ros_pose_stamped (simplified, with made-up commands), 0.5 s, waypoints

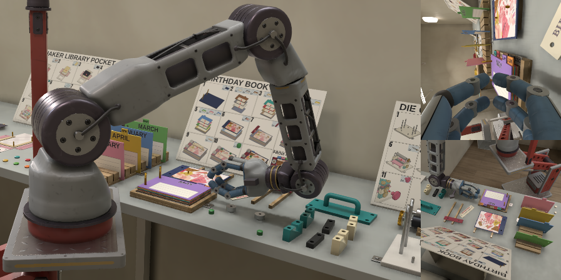R 637 298 72, -75 63 -21, 15 -15 -98, 3, tips 19 -9 146, 18 10 146, -18 10 145, -18 -10 145. Base. Camera 326 -1056 557, 20 94 -27, 98 -19 6
pose: {position: {x: 0.6371, y: 0.2982, z: 0.0716}, orientation: {x: -0.709, y: -0.325, z: 0.270, w: 0.565}}
gripper: {position: 0.0031}
thumb: {thumb_x: 0.0188, thumb_y: -0.0087, thumb_z: 0.1456}
index: {index_x: 0.0184, index_y: 0.0104, index_z: 0.1460}
middle: {middle_x: -0.0184, middle_y: 0.0103, middle_z: 0.1454}
ring: {ring_x: -0.0184, ring_y: -0.0096, ring_z: 0.1454}
base: {forward: 0.0000, left: 0.0000, turn_left: 0.000}

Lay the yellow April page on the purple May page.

pose: {position: {x: 0.6196, y: 0.3344, z: 0.1188}, orientation: {x: -0.606, y: -0.468, z: 0.119, w: 0.632}}
gripper: {position: 0.0062}
thumb: {thumb_x: 0.0188, thumb_y: -0.0113, thumb_z: 0.1463}
index: {index_x: 0.0184, index_y: 0.0114, index_z: 0.1470}
middle: {middle_x: -0.0184, middle_y: 0.0113, middle_z: 0.1464}
ring: {ring_x: -0.0184, ring_y: -0.0117, ring_z: 0.1465}
base: {forward: -0.0001, left: 0.0002, turn_left: 0.000}
